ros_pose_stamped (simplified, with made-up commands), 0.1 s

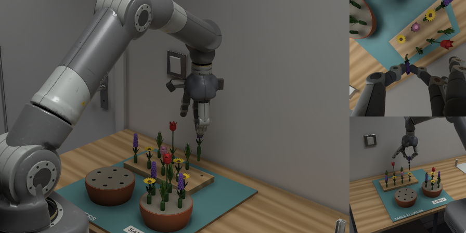R 719 145 1083, 5 3 -100, 57 82 5, 4, tips 0 -15 174, 30 108 170, 0 12 177, -30 105 172. Base. Camera -396 -878 1724, 65 66 -37, 72 -69 3
pose: {position: {x: 0.7194, y: 0.1447, z: 1.0829}, orientation: {x: 0.300, y: 0.954, z: 0.019, w: 0.018}}
gripper: {position: 0.0039}
thumb: {thumb_x: 0.0000, thumb_y: -0.0147, thumb_z: 0.1743}
index: {index_x: 0.0303, index_y: 0.1085, index_z: 0.1697}
middle: {middle_x: 0.0000, middle_y: 0.0125, middle_z: 0.1766}
ring: {ring_x: -0.0303, ring_y: 0.1049, ring_z: 0.1722}
base: {forward: 0.0000, left: 0.0000, turn_left: 0.000}

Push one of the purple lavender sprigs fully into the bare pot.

pose: {position: {x: 0.6807, y: 0.1545, z: 1.1094}, orientation: {x: 0.300, y: 0.954, z: 0.019, w: 0.014}}
gripper: {position: 0.0000}
thumb: {thumb_x: 0.0000, thumb_y: 0.0083, thumb_z: 0.1622}
index: {index_x: 0.0303, index_y: 0.1042, index_z: 0.1720}
middle: {middle_x: 0.0000, middle_y: -0.0234, middle_z: 0.1549}
ring: {ring_x: -0.0303, ring_y: 0.1091, ring_z: 0.1692}
base: {forward: 0.0001, left: 0.0000, turn_left: 0.000}
